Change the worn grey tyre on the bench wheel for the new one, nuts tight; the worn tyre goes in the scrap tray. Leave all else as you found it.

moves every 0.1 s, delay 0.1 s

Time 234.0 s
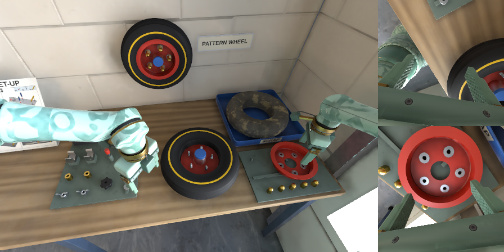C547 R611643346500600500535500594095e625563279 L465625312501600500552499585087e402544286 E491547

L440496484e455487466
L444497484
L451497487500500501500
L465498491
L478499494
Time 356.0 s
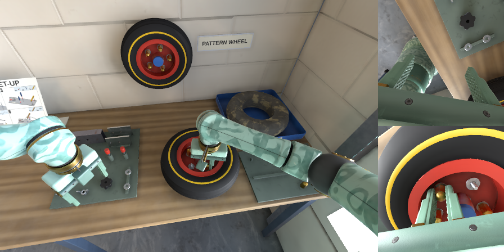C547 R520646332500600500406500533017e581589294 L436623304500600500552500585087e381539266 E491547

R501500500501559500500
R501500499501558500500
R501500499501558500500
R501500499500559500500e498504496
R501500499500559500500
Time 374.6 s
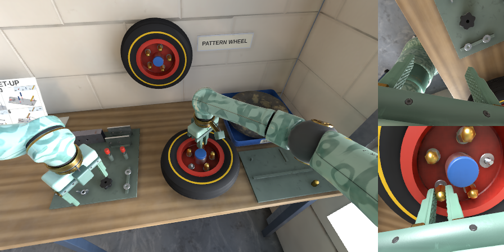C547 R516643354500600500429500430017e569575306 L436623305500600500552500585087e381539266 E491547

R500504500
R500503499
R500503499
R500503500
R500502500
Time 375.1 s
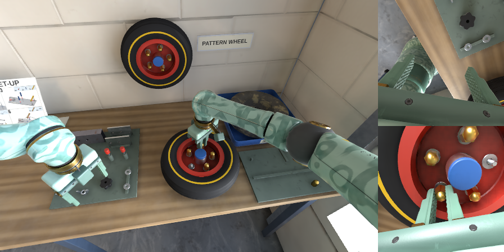C547 R516645354500600500429500430017e568576306 L435623305500600500552500585087e381539266 E491547

R500503500
hold
R500500500
hold
hold
hold
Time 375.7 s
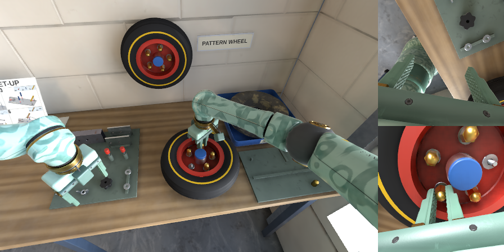C547 R517645354500600500429500430017e568576306 L436623305500600500552500585087e381539266 E491547

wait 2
R499500500501520500500
R499500500501542500500
R500500500500552500500
R500500500500557500500
R500500500501559500500
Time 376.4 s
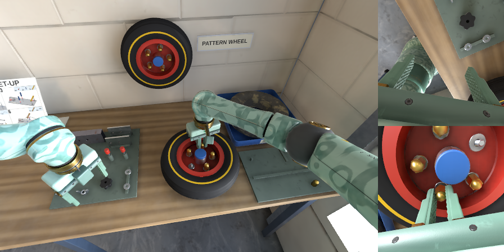C547 R517645354500600500401500484017e568576305 L436623305500600500552500585087e381539266 E491547

R500500500501559500500
R500500500501559500500
R500500500501559500500
R500500500500559500500e500498501
R500500500500558500500
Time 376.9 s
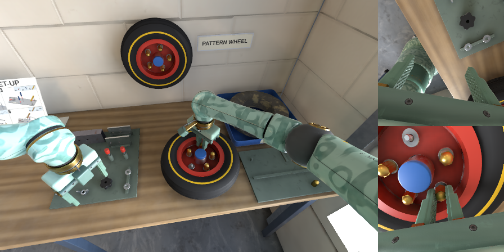C547 R516645354500600500453500588017e568576305 L436623305500600500552500585087e381539266 E491547

R500500500501558500500
R500500499501559500500
R500500499500559500500
R500500499500559500500
R500500499501559500500
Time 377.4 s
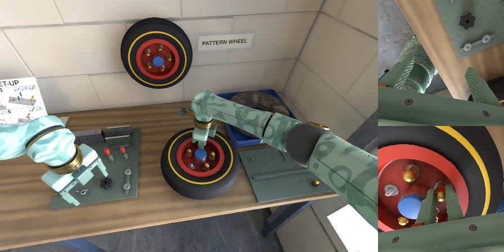C547 R516645354501600500549500587017e568576305 L436623304500600500552500585087e381539266 E491547

R500500499501559500500
R500500499501558501500e502498501
R500500499500558501500
R500500499500559500500
R500500499500559500500
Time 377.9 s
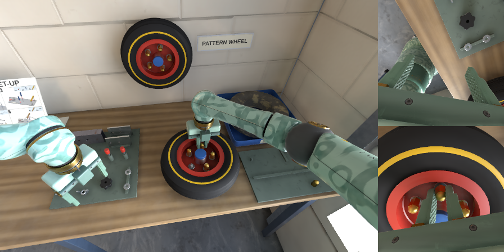C547 R517645354501600500598499482017e568576305 L435623305500600500552500586087e381539266 E491547

R500500499500558501500
R500500499501558500500
R500500499501555500500
R499500499500547501500
R499500499500528501500
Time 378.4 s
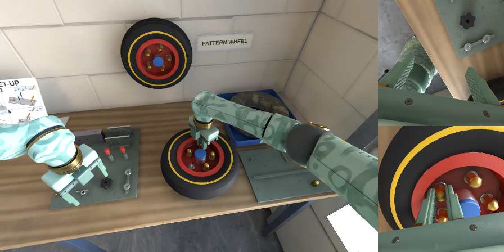C547 R517645354500600500535500406017e568577305 L436623305500600500552500585087e381539266 E491547

hold
hold
R499500499500500500500
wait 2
R500499500500500500500
hold
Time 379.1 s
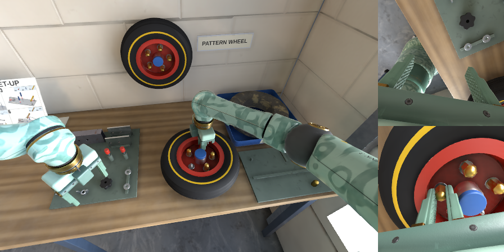C547 R517645354500600500526500404017e568577305 L436623305500600500552500585087e381539266 E491547

hold
hold
R500499499500500500510
R500499499500500500507
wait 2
R499500500500498500500
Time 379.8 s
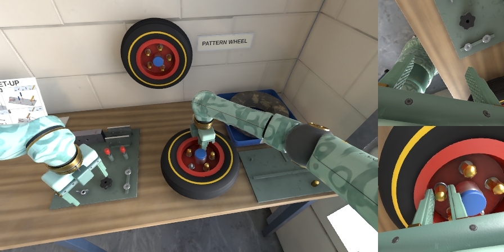C547 R517645354500600500527500404024e568577305 L435623305500600500552500585087e381539266 E491547

R499500500500482500500
R500500499500463500500
R501500499500450500500
R501500500500444500500
R500499500499442500500
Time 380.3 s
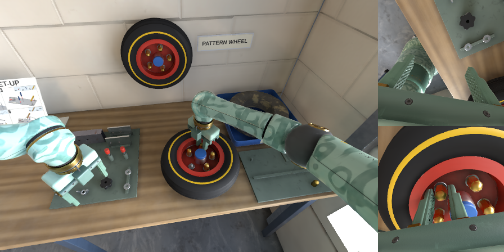C547 R517646354500600500583500444024e568577305 L436623305500600500552500585087e381539266 E491547

R500499499499441500500
R500500499500441500500
R501500500500442500500
R501500500500442500500
R500499500500441500500
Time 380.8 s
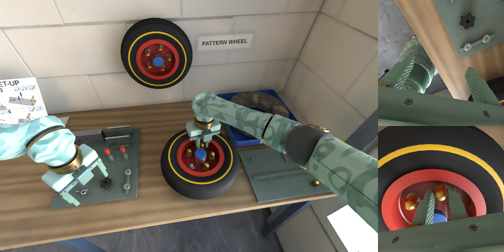C547 R517646354500600500580500560024e568577305 L436623305500600500552500585087e381539266 E491547

R500500499500441500500
R500500499500441500500
R500500500500441499500e500497502
R500499499500441499500
R500499500500442500500
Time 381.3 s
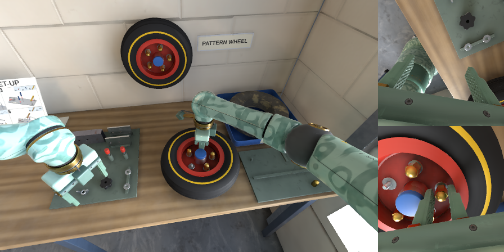C547 R516645354501600500492500600024e568576305 L436623304500600500552500585087e381539266 E491547

R500499500500442500500
R500500499500441500500
R500499500500441500500
R500499500500442500500
R500499500500441500500
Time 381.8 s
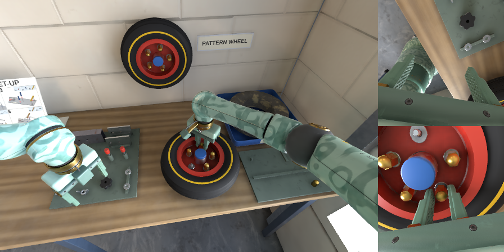C547 R516645354500600500403500526024e568577305 L436623304500600500552500586087e381539266 E491547

R500500499500441500500
R500500499500442500500
R500500500500445500500
R500499500500449500500
R500499500500467500500
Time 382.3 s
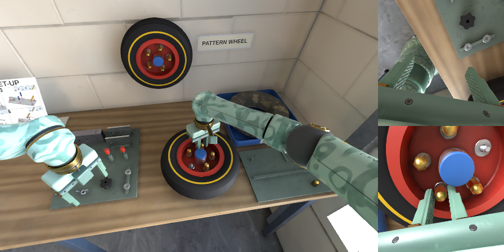C547 R516645354500600500423500436024e568577305 L436623304500600500552500586087e381539266 E491547

R501500500500487500489
hold
R500500499
hold
R500500499500502500495
R500500499500518500500e500497501
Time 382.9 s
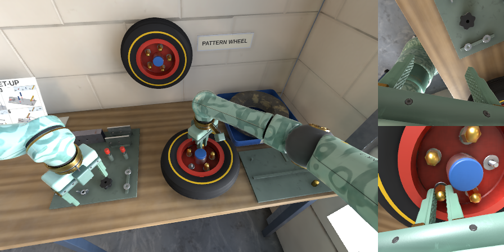C547 R516645354500600500430500428017e568577305 L436623304500600500552500585087e381539266 E491547

R500500499500537500500
R500500499500550500500
R500500499500556500500
R500500499500558500500
R500500499500558500500
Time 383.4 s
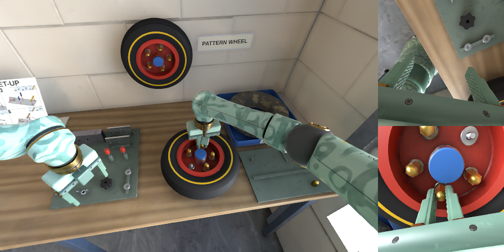C547 R517646354500600500401500513017e568577305 L436623305500600500552500585087e381539266 E491547

R500500499500559500500
R500500499500559500500
R500500499500559500500e501498501
R500500499500559500500
R500500499500559500500
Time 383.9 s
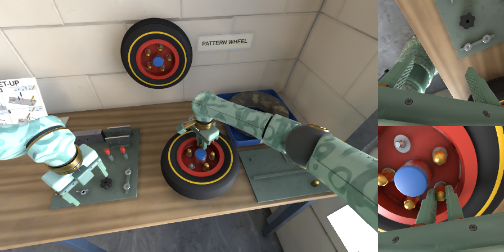C547 R517646354500600500468500595017e568577305 L436623304500600500552500585087e381539266 E491547

R500500499500558500500
R500500499500559500500
R500500499500559500500
R500500499500559500500
R500500499500559500500
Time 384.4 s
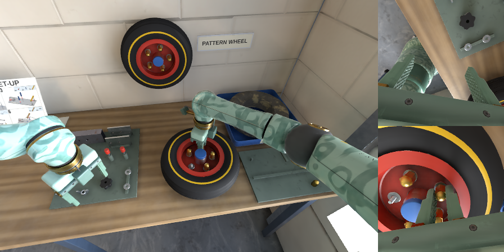C547 R517646354500600500572500570017e568577305 L436623304500600500552500585087e381539266 E491547

R500500499500558500500
R500500499500558500500
R500500499500559500500e501498501
R500500499500559500500
R500500499500559500500
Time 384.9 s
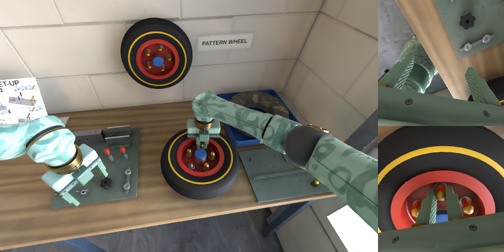C547 R516646354500600499597500477017e568577305 L436623305500600500552500585087e381539266 E491547

R500500499500559500500
R500500499500555500500
R500500499500550500500
R500500499500533500500
R500500499500513500500
